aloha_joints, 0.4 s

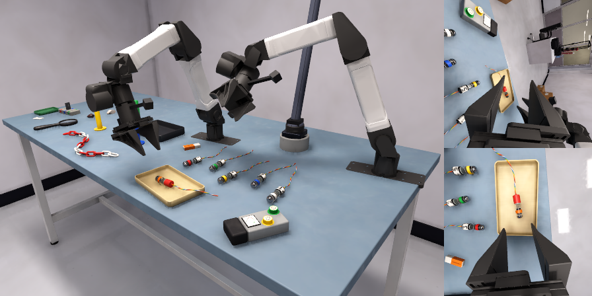R joints -8 21 91 68 68 86, 431 -250 900, 5 37 -93, 100 -8 2, 50. L joints 75 22 85 50 150 -56, 326 -41 1009, 88 4 -46, 42 -48 77, 50. Camera 987 402 1229, -75 -54 -37, -57 82 -5
[1.302, 0.384, 1.481, 0.872, 2.612, -0.984, 0.66, -0.147, 0.360, 1.596, 1.188, 1.190, 1.504, 0.66]

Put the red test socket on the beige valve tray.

[1.302, 0.383, 1.481, 0.872, 2.612, -0.984, 0.66, -0.186, 0.353, 1.526, 1.284, 1.190, 1.468, 0.66]
